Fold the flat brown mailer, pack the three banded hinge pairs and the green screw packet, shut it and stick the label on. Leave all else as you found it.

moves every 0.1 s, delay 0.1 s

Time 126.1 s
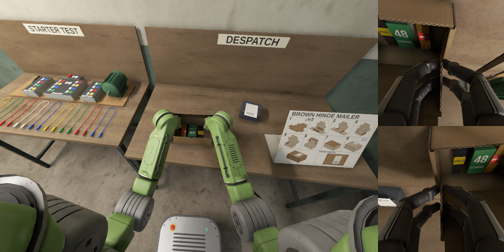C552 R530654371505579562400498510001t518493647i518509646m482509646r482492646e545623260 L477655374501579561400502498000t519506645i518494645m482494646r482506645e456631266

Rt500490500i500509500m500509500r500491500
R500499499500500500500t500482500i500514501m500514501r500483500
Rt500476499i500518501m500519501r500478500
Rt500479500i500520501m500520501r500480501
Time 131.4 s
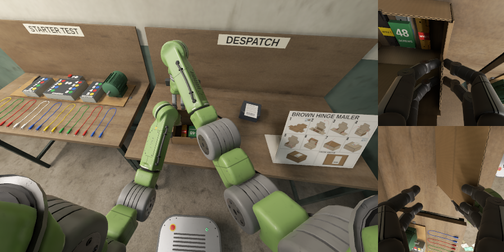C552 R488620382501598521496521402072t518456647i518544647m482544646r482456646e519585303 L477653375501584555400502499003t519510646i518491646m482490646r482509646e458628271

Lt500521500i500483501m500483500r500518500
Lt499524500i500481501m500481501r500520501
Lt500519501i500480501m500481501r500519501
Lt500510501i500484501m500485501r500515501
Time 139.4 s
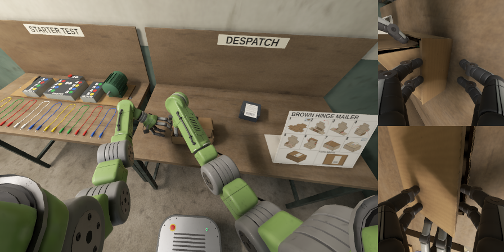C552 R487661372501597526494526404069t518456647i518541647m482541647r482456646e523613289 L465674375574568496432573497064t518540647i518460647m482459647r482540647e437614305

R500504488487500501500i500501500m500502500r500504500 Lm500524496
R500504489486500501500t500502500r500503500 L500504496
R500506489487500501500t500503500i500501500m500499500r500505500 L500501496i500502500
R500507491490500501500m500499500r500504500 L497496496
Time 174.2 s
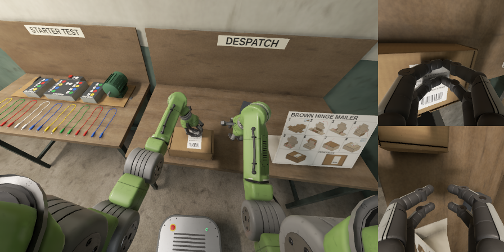C552 R557646356502592539506461592023t518480647i518520647m482520647r482480647e551618261 L511667366540592496591460494000t518509645i518495643m482494644r482507646e464609295

L507502526t500498499i500498501
L497502529
L489501525t500497499i500499501
L479500516t500496499i500504499m500502500r500492497
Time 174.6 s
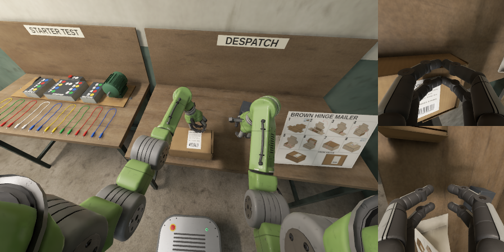C552 R563646357501594534506466594023t518480647i518520647m482520647r482480647e552616265 L515668375540591495591460494000t518508645i518493644m482496643r482508646e467604304

L471500505t500496499
L471500493r500493497
L477501483t500499499i500501500m500498501r500496498
L486501474t500506501i500494502m500490503r500505501
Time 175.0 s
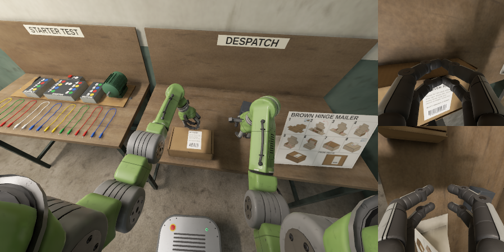C552 R563646357502594534506466594023t518480647i518520647m482520647r482480647e552616264 L505667378540591495591459494000t518507645i518494645m482496644r482508646e463603306

L493500469t500503501i500497502m500493503r500502501
L495494472i500498502m500493503r500502501
L494490478i500500501
L495490487t500499500i500503500m500498501r500498500
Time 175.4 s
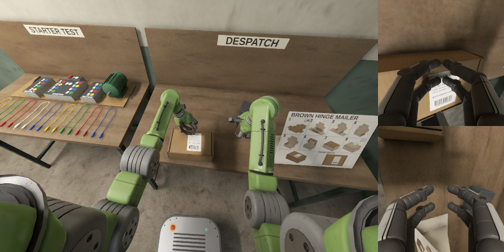C552 R563646357502594534506466594023t518480647i518520647m482520647r482480647e552616264 L502666368540591496591460494004t518510646i518490647m482492645r482511647e460607295

Lt500498501i500504500m500501501r500497500
Lt500498500m500502500r500496499
Lt500497500m500503500r500496500
Lt500496500m500504500
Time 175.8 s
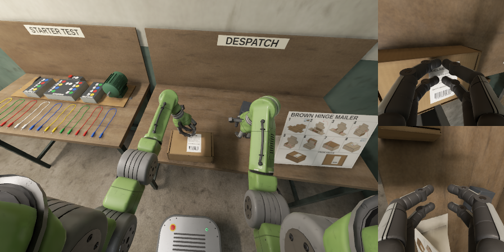C552 R563646357502594534506465594023t518480647i518520647m482520647r482480647e552616264 L501664365540591495591460494000t518509647i518493647m482490647r482509647e460607292

Lt500500499i500502499m500500499r500500499
Lt500496498i500509496m500506497r500494497
Li500508497
Lt500493498i500510496m500509497r500491497
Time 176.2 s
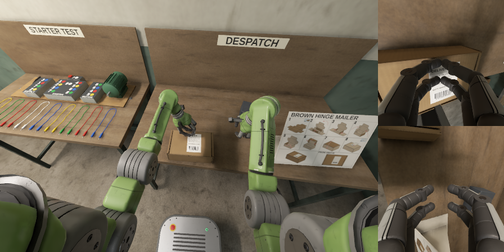C552 R563646357502594534506466594023t518480647i518520647m482520647r482480647e552616264 L501664365540591495591460494000t518508646i518494647m482492646r482506646e460607292

Lt500496499i500506498m500504499r500496499
hold
Li500505497r500496498
Rt500495500i500506500m500505500r500495500 L496492499t500499499i500503498m500501499r500499499
R499499498t500489500i500511500m500511500r500489500 L491479500t500510500i500491500m500491500r500510500
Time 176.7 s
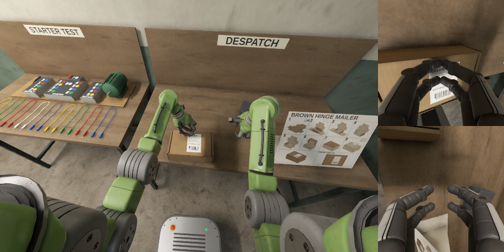C552 R563646357502594534506466594023t518480647i518520647m482520647r482480647e552616264 L501664365540591495591460494000t518507647i518495647m482493646r482506646e460607292

Ri500511500 L483470503501500501500t500521500i500478500m500479500r500522500
Rt500493500 L475467505503499503500t500523500i500474500m500477500r500525500
L468470507506498506500i500480500m500482501
L462477509509498509500
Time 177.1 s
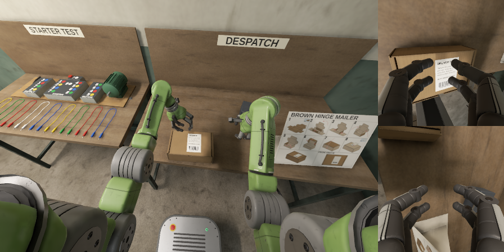C552 R563646357502594534506465594044t518470647i518530647m482530647r482470647e552616264 L494653366538592497592462494030t518525647i518479647m482477646r482522646e457602292

L459483510511498511500r500503500
L459486510511497511500t500499500i500499500m500499500
L461486509510497510500t500499500
L466488508509498509500
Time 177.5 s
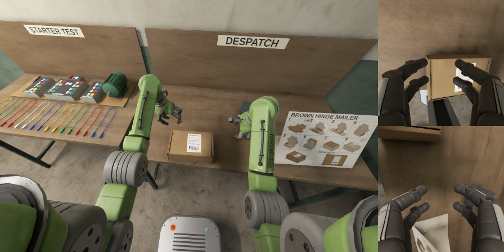C552 R563646357502594534506466594046t518469647i518531647m482531647r482469647e552616264 L475645372523596514597478493047t518531647i518468647m482468647r482531646e454601288

L476492505507498507500
L490496502
L498499500
hold
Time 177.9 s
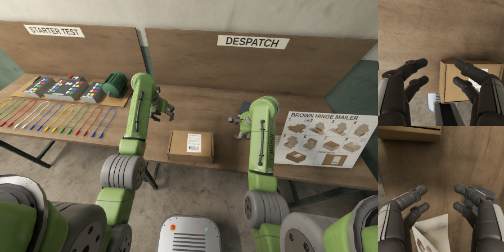C552 R563646357502594534506466594046t518469647i518531647m482531647r482469647e552616264 L466642374515596522599486494046t518531647i518468647m482468647r482531646e452602286

hold
R492502498496509504500t500505500i500494500m500495500r500505500 L507503492499501499500t500495500i500505500m500505500r500496500
R484504497492518508500e498492510 L514507486497501497500e503507496
R479505497490523510500t500505500m500495500r500505500e498492514 L519509482495501496500t500495500i500505500m500505500r500496500e503510495
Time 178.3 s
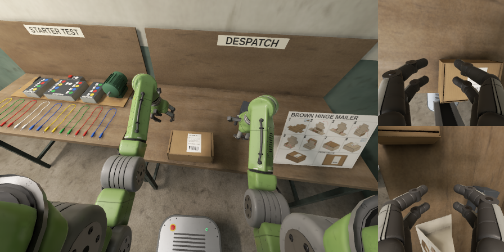C552 R561647356501595530516470594042t518471647i518529647m482529647r482471647e552615265 L468643372516596521599485493042t518529647i518470647m482470647r482530646e453602285

R478506497490525511500t500505500i500494500m500494500r500505500e498492515 L522511481495501495500t500495500i500505500m500505500r500496500e504509494
R478507497489526512500t500505500i500494500m500495500r500505500e498494515 L523512480495502495500t500495500i500505500m500505500r500496500
R477507496489526513500t500505500i500494500m500495500r500505500 L524512478494502495500t500495500i500505500m500505500r500496500
R477507496489526513500t500505500i500494500m500494500r500505500e499491511 L524512478494502494500t500495500i500505500m500506500r500496500e503507493
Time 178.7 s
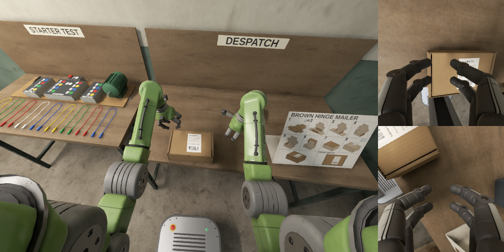C552 R551650355493598516552490585028t518477647i518522647m482523647r482477647e551612270 L478648364523596514597478492030t518522646i518476647m482476647r482525646e454606282

R477507496489526512500t500505500i500494500m500495500r500505500e499494510 L524512478494502494500t500495500i500505500m500505500r500496500e503510494
R477507496489526512500t500505500i500494500m500494500r500505500e499495508 L523512478494502494500t500495500i500505500m500506500r500496500e503509493
R477507496489526512500t500505500i500494500m500494500r500505500e500495507 L523512479494502494500t500495500i500505500m500506500r500496500
R478508496489526512500t500505500i500494500m500494500r500505500e500500505 L523512479494502495500t500495500i500505500m500506500r500496500
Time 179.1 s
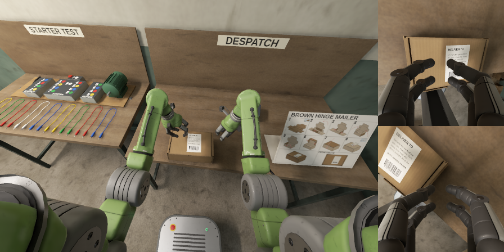C552 R541653353480598505580514558016t518484647i518515647m482517647r482483647e550609274 L488653355531595505595469492018t518516646i518482647m482482647r482521646e456610278

R478508495489526512500t500505500i500494500m500494500r500505500 L523513479495501495500t500495500i500505500m500506500r500496500
R478508495489527512500t500505500i500494500m500494500r500505500 L521513481495501495500t500495500i500505500m500506500r500496500
R478508496490526512500t500505500i500494500m500494500r500505500 L517514484496501496500t500495500i500505500m500506500r500496500
R480512496491523511500t500505500i500494500m500494500r500505500 L512515488497501497500t500495500i500505500m500506500r500496500
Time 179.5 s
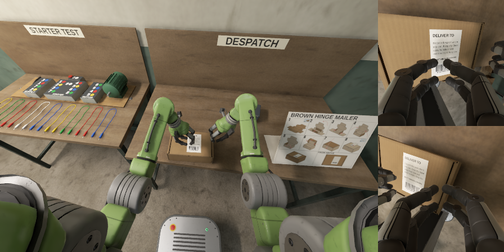C552 R531657352464593500591535520003t518490647i518509647m482510647r482488647e550609275 L498659347538593497592462493007t518510646i518487647m482489647r482516646e457612275

R483516496492520510500t500505500m500495500r500505500 L507516492498501498500t500495500i500506499m500506499r500496500
R489520497495513507500t500504500r500505500 L502515497i500506499r500496500
R495521498498506503500t500505498i500492497m500493497r500506498 L500513499i500505500m500503500r500496500
R498516499t500505498i500493497 L500509499m500501500r500496500
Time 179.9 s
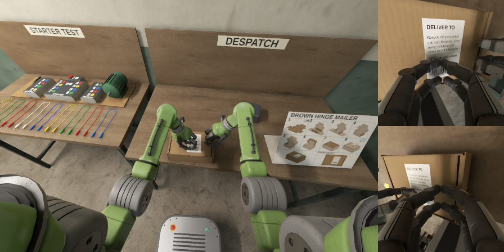C552 R525665351453588501588547493000t519493648i518506648m482506648r482492647e550611273 L501666345540592494591460493000t518506647i518492647m482495646r482512646e457614274

R500511501i500494497 L500507500r500496500
R501507509i500494497m500493497r500506497 L501505508r500495500
R501505519t500506497i500496498 L502505519r500495500
R502505529t500506497e501499529 L502504530i500501500m500502499r500498499e503497515
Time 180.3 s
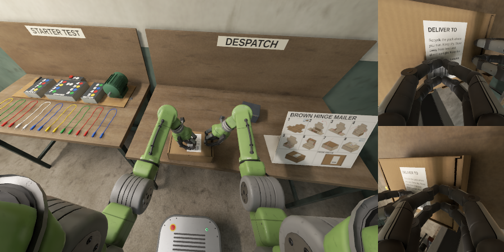C552 R525668355453588502588547493000t519492648i518503646m482505647r482493647e551613276 L501668348540591495591460493000t518508648i518496646m482495647r482509647e458615277

R503505533m500494498r500506498 L502504534t500494497i500504498m500507497r500495497
R503505530t500506497i500498499m500495498r500506498 L502504531
R503505526t500506497i500499499m500496498 L502504526i500502499
R502505515t500505497r500506497 L501504515m500505498
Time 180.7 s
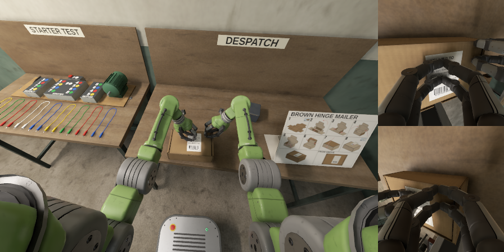C552 R525666366453588501588547493000t519491647i518502645m482503646r482491647e551609287 L502667360540591494591459493000t518509648i518498645m482497646r482509647e460611288

Lt500494497i500501500
Rm500501500 Li500501500
Rr500508497 Li500501500
R499500499t500503499i500497499m500502501 L499503498t500495498r500495498
